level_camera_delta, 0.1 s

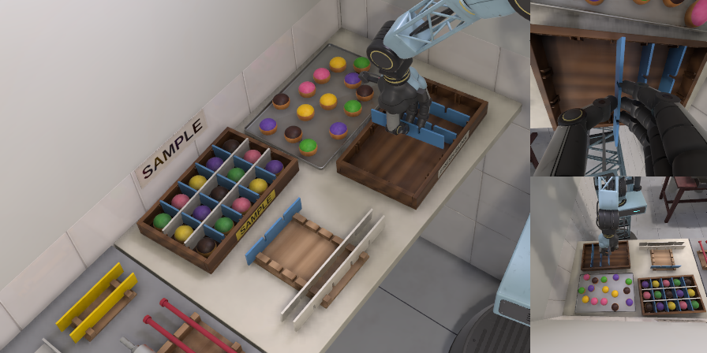R 166 1403 1288, 14 99 10, 58 -16 80, 0, tips 0 -13 176, 30 10 178, 0 10 178, -30 10 178. Base. Camera 1508, -10 77 63, 99 13 0

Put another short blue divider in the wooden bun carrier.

R500502500500500500500t500513494i500493497m500493497r500493497 B500500500
